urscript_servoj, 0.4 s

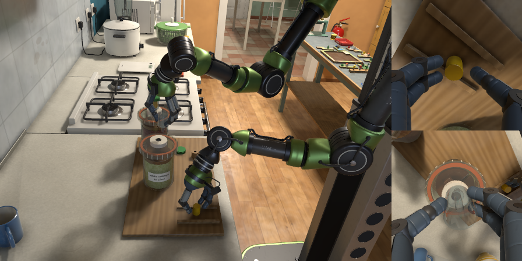R joints -22 28 90 -31 -94 -132, 625 -63 253, -3 2 -100, -82 58 4, 24, tips 0 -20 144, 12 21 146, -12 21 146. L joints -20 4 87 -32 -66 -125, 529 119 46, 0 0 -100, 87 49 0, 34, tips 0 26 145, 12 -25 146, -12 -25 146. Torso joints 798. Base. Camera 669 843 774, -14 -84 -53, -99 13 6
servoj([-0.3765, 0.4826, 1.5697, -0.5445, -1.6412, -2.3050]) # right
rq_move(206) # right
set_thumb([0.000, -0.020, 0.144]) # right
set_index([0.012, 0.021, 0.146]) # right
set_middle([-0.012, 0.021, 0.146]) # right
servoj([-0.3446, 0.0730, 1.5243, -0.5638, -1.1587, -2.1732]) # left
rq_move(185) # left
set_thumb([0.000, 0.026, 0.145]) # left
set_index([0.012, -0.025, 0.146]) # left
set_middle([-0.012, -0.025, 0.146]) # left
set_torso([0.798])
set_base([0.000, 0.000, 0.0000])

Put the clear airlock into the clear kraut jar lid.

servoj([-0.3889, 0.5277, 1.4798, -0.5447, -1.6040, -2.2670]) # right
rq_move(236) # right
set_thumb([0.000, 0.010, 0.129]) # right
set_index([0.012, -0.006, 0.134]) # right
set_middle([-0.012, -0.007, 0.134]) # right
servoj([-0.3444, 0.0719, 1.5259, -0.5629, -1.1590, -2.1736]) # left
set_thumb([0.000, 0.026, 0.146]) # left
set_index([0.012, -0.026, 0.146]) # left
set_middle([-0.012, -0.026, 0.146]) # left
